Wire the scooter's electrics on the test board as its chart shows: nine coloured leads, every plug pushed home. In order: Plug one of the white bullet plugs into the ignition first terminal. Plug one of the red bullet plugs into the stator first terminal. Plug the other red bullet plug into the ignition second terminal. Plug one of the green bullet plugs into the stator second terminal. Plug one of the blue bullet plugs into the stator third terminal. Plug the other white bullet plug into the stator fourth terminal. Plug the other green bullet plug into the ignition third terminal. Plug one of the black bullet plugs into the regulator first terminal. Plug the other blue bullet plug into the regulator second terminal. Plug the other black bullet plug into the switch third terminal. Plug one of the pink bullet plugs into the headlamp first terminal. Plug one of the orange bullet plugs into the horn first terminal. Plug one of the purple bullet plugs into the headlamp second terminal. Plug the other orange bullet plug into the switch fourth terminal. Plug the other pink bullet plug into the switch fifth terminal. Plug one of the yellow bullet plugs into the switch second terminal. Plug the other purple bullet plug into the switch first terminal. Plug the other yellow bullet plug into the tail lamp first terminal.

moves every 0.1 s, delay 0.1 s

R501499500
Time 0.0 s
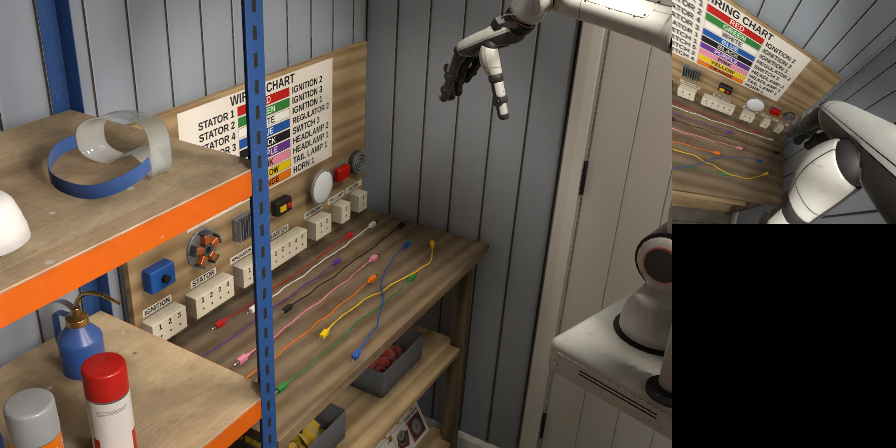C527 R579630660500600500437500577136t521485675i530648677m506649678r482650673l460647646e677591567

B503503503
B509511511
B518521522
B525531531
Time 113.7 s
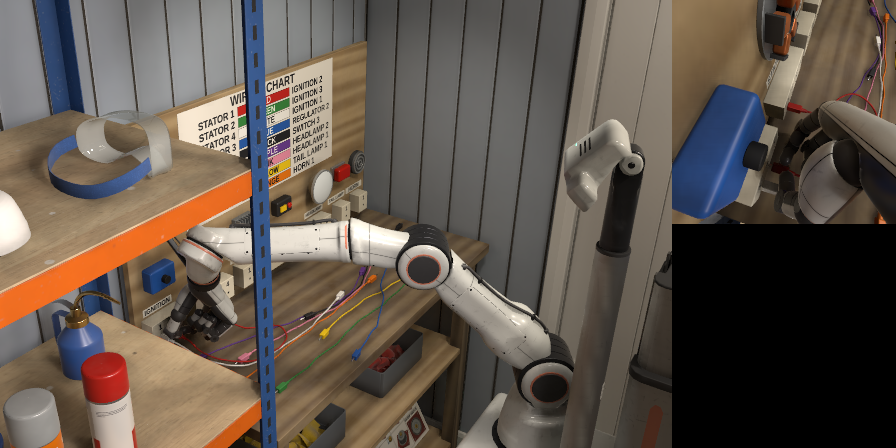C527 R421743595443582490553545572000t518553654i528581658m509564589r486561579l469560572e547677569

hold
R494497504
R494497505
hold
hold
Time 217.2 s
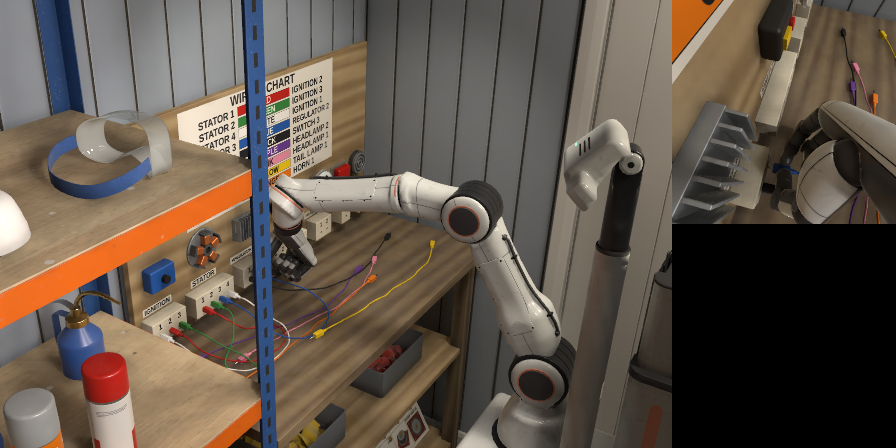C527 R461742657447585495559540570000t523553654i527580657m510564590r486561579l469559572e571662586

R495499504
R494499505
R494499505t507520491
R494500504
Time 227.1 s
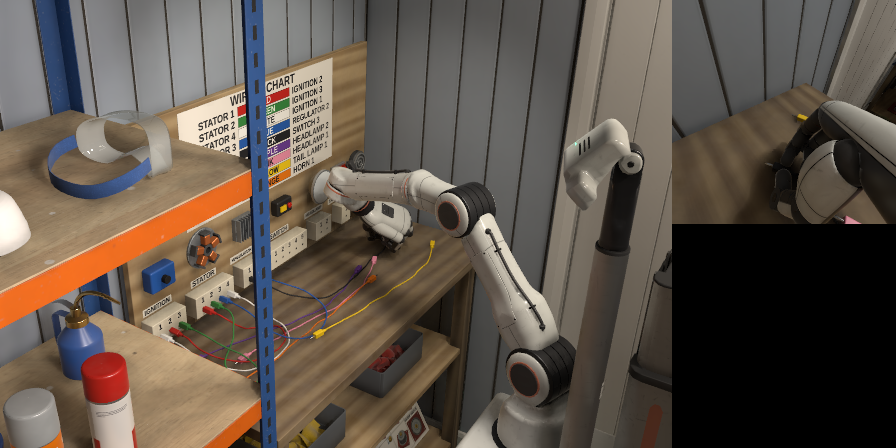C527 R540752725495588547600507498000t524552654i526580657m509562591r486559581l469559573e573672612

R494478446500497500500m500501499
R493477445499495500500
R490477445498494500500
R487477446498492501500
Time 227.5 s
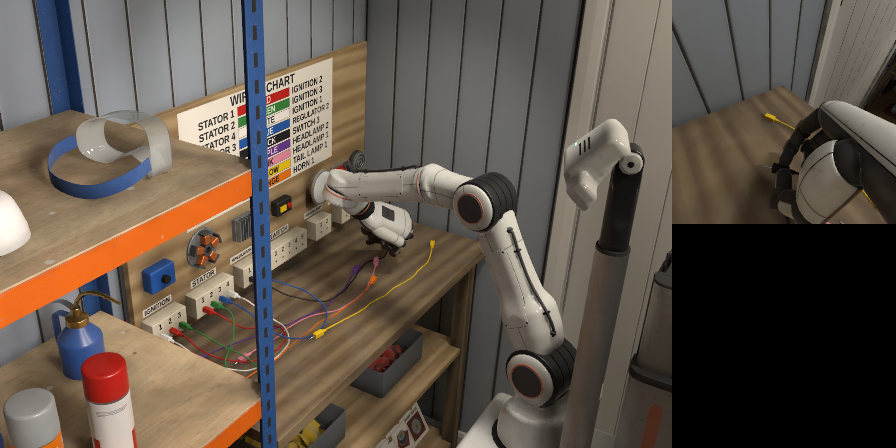C527 R537742703492587548600508503000t524553653i528580657m509564589r486561580l469559572e581661596

R485478447499490501500
R483479449499488501500
R479481451498487502500
R476482451498485502500
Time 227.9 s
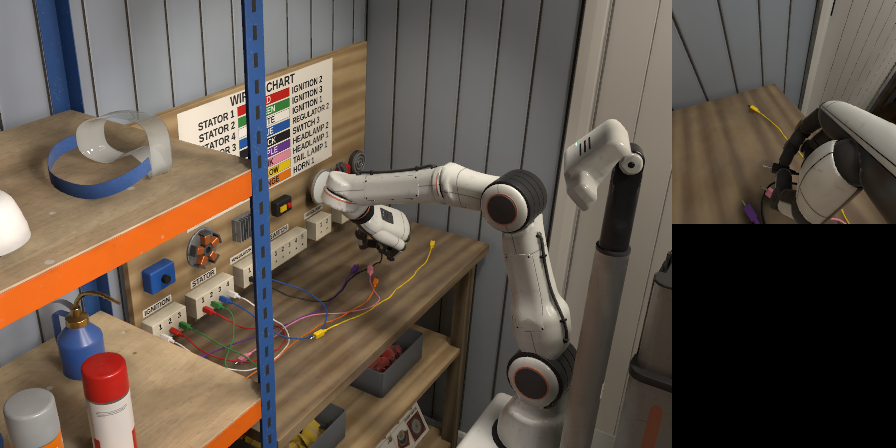C527 R530733680484587546598509518000t524553653i528580657m509564589r486561580l469559572e591653581

R473485452498483502500
R470488454498481502500
R467491456498479502500
R462495459497477503500
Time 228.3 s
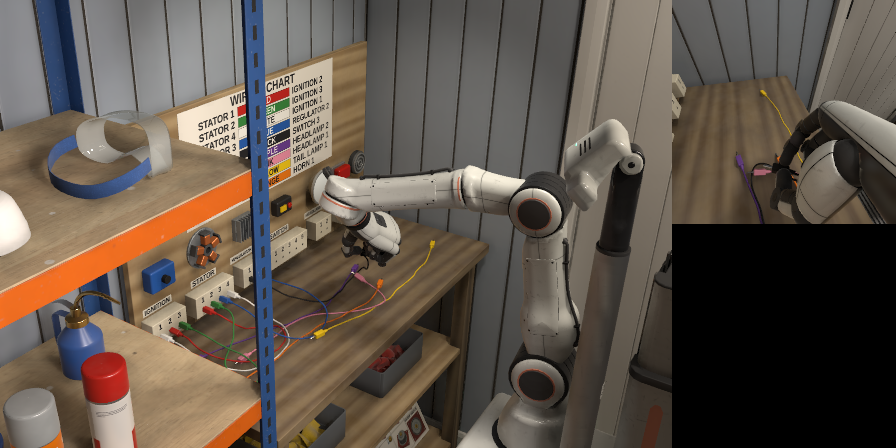C527 R518727659471587539590512541000t524553653i528580657m509564589r486561580l469559572e600651571

R459500467497475503500
R458508484497474503500
R459515503496475503500t506519490
R466519527496479503500
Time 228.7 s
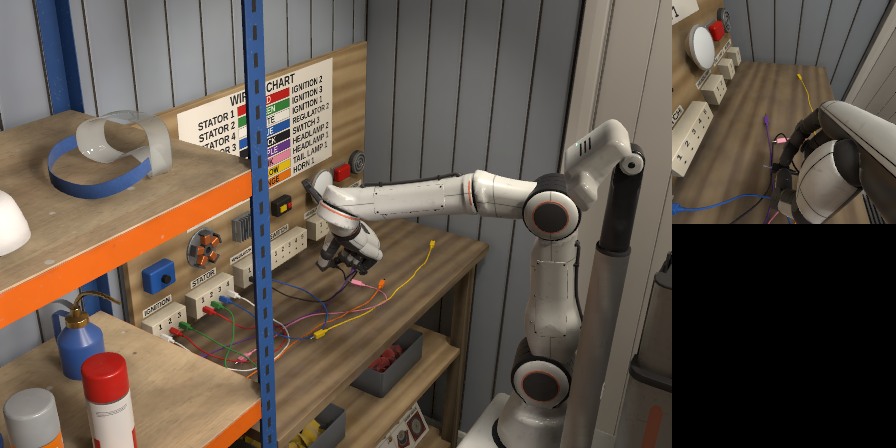C527 R500727644457587524570516569000t524553653i528580657m509564589r486561579l469559572e604650569

R476520544498485503500
R484518552499491503500
R490515552500495502500
R494513549
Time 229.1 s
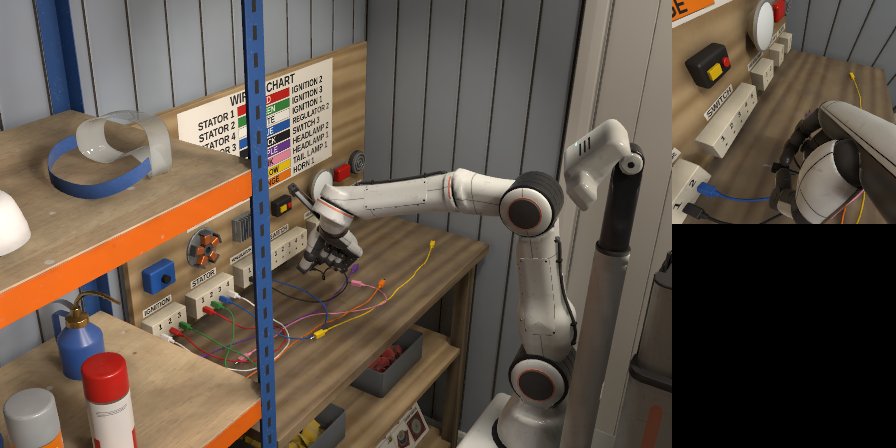C527 R488736659452587509552521583000t524553654i528580657m509564589r486561579l469559572e594652575

R496511542
R497507533
R498505526
R499502514
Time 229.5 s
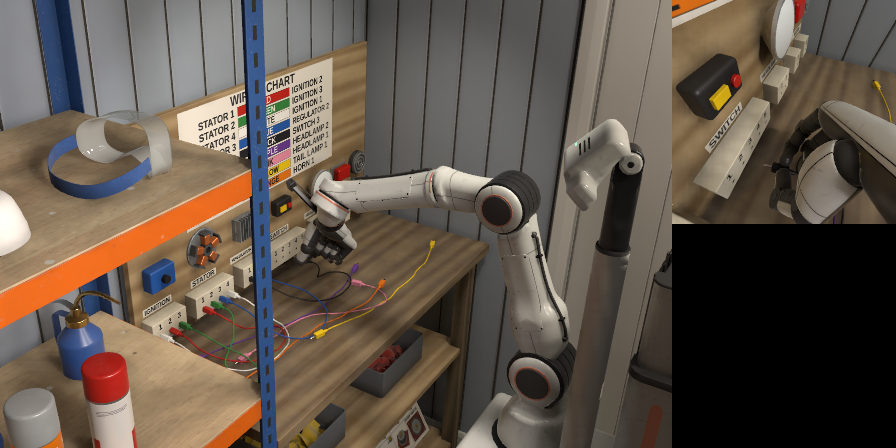C527 R485741677451587507550521584000t524553654i528580657m509564589r486561579l469559572e586655583

R500500505
R501498501
hold
hold
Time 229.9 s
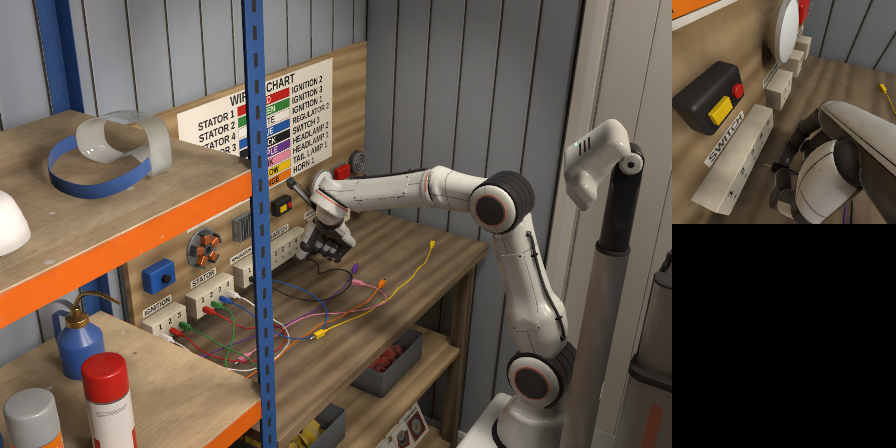C527 R485742680451587508550521584000t524553654i528580657m509564589r486561579l469559572e585656585

hold
R500499500500501500500
R498499502500503500500
R497499503500504500500
R496499503500503500500
